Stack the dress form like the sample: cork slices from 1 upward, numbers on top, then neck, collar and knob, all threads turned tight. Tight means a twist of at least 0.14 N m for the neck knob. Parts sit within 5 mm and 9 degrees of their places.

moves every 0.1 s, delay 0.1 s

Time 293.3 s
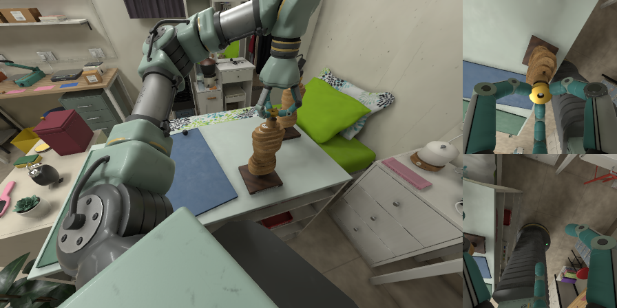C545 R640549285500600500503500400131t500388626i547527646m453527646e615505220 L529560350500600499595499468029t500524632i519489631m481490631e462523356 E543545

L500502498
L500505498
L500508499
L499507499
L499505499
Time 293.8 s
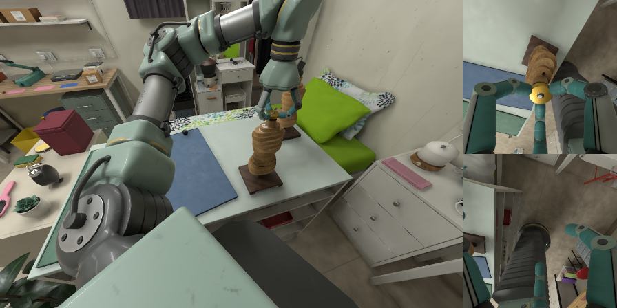C545 R640549285500600500503500400131t500388626i547527646m453527646e615505220 L529562350501600499595499468029t500524632i519490631m481490631e462525357 E543545

hold
hold
hold
Lt500495497i494504497m507504497
Lt500498499i498502499m502501499
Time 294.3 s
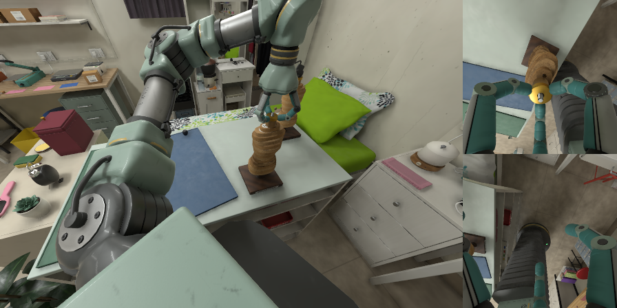C545 R640549285500600500503500400131t500388626i547527646m453527646e615505220 L529563350500600499595499468029t500524632i519490631m481490631e462526357 E543545

Lt500501500i501500500m499500500
Lt500502500i502499500m498499500
Lt500503500i503498500m497499500
Lt500504500i503498500m497498500
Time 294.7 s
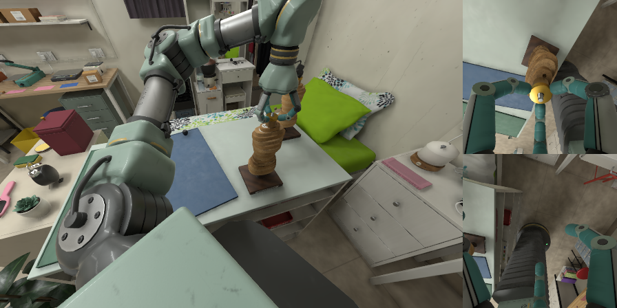C545 R640549285500600500503500400131t500388626i547527646m453527646e615505220 L529563350501600499595499468033t500526632i521489632m479489632e462526357 E543545

Lt500505500i505497500m495497500
Lt500503500
Li503498501m497498501
Lt500500501
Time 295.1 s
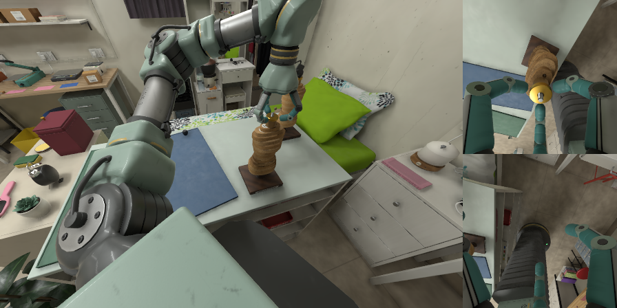C545 R640549285500600500503500400131t500388626i547527646m453527646e615505220 L529563350500600499595499468043t500531632i526486632m475486632e462526357 E543545

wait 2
L499493499m500499500
L498484500
L495470503
L489459508
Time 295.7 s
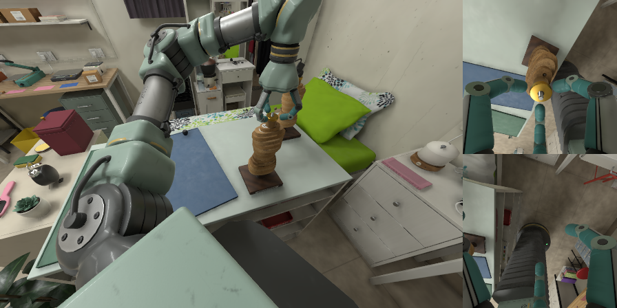C545 R640549285500600500503500400131t500388626i547527646m453527646e615505220 L529561350501600499595499468044t500531633i526485633m474485633e462524357 E543545

L475458522501499500500
L459466535501498500500
L446485546501497499500
L440504550501496499500
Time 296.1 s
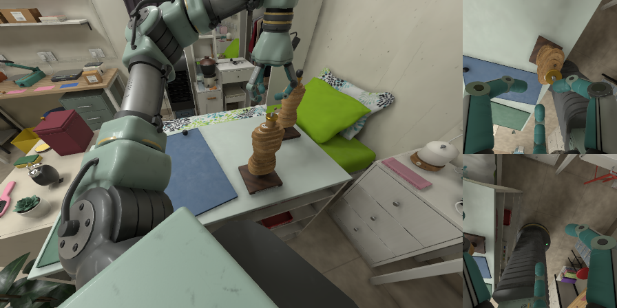C545 R640549285500600500503500400131t500388626i547527646m453527646e614505220 L522548357500600500595500469044t500531633i526485633m474485633e456515353 E543545

L439520550501495499500
L441529547501495500500
L442535544501495500500
L443539540501495500500
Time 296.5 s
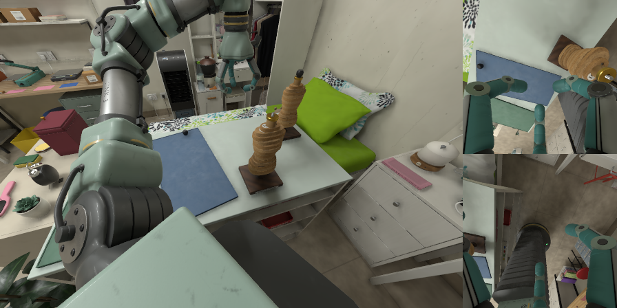C545 R640549285500600500503500400131t500388626i547527646m453527646e615505220 L501553375502600500597498474044t500531633i526485633m474485633e438520351 E543545

L444542538501495500500
L444544536501495500500
L445546535500495500500
L446548534500495500500
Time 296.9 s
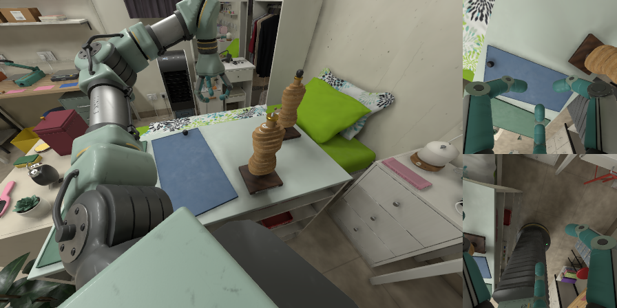C545 R640549285500600500503500400131t500388626i547527646m453527646e615505220 L481568390502600501598498480044t500531633i526485633m474485633e425531350 E543545

L447550533500495501500
L448551532501495501500
L449552532500495501500
L450552533500496501500
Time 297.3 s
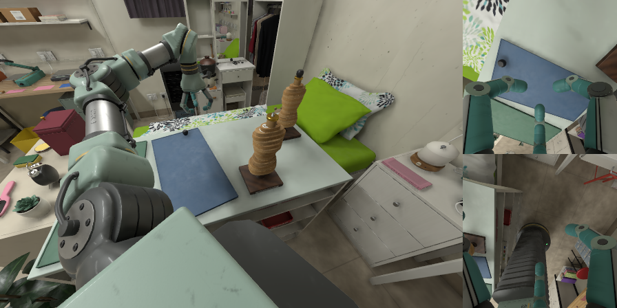C545 R640549285500600500503500400131t500388626i547527646m453527646e615505220 L462586402502600500599498487044t500531633i526485633m474485633e417541348 E543545

L451553534500496501500
L455553533500496501500
L462549529
L472543524
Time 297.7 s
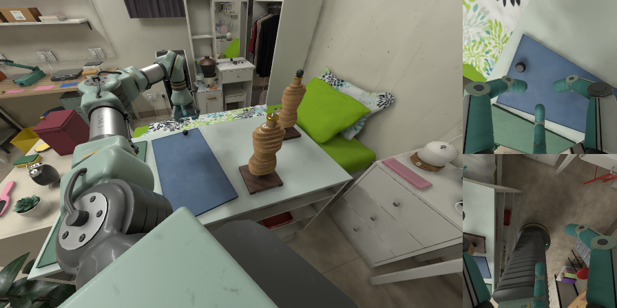C545 R640549285500600500503500400131t500388626i547527646m453527646e615505220 L444606415501600499600499492044t500531633i526485633m474485633e418547349 E543545

L483533516
L491523508
L497511502
hold
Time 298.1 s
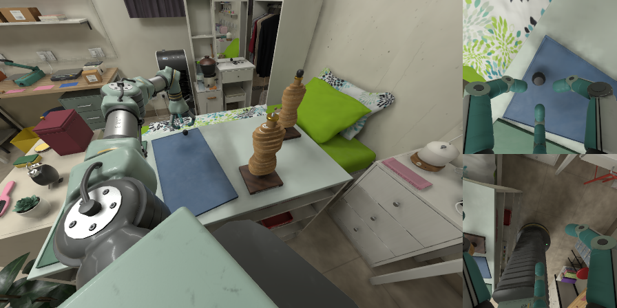C545 R640549285500600500503500400131t500388626i547527646m453527646e615505220 L436620422501600499600499493044t500531633i526485633m474485633e424552353 E543545

hold
hold
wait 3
L501497497
hold
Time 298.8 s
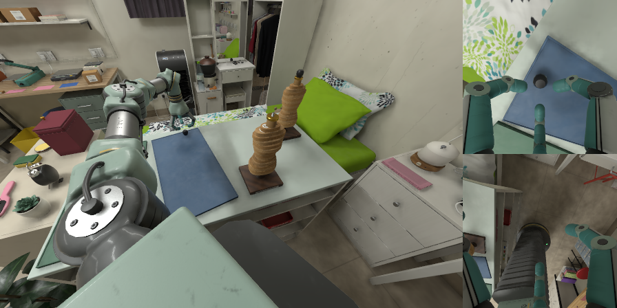C545 R640549285500600500503500400131t500388626i547527646m453527646e615505220 L436621422501600500600499493044t500531633i526485633m474485633e425552353 E543545

hold
hold
L500507498501499501500
L501517498
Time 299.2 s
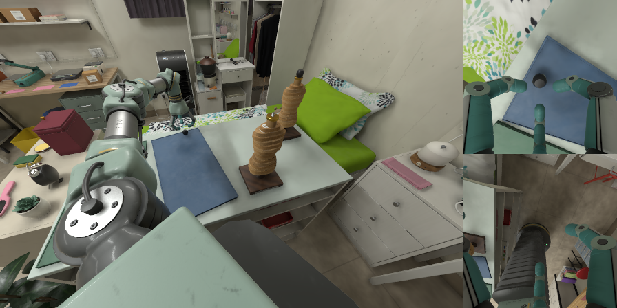C545 R640549285500600500503500400131t500388626i547527646m453527646e615505220 L436621422501600500600499493044t500531633i526485633m474485633e424552353 E543545

L501524498
L501524498
L500519498
L500513498
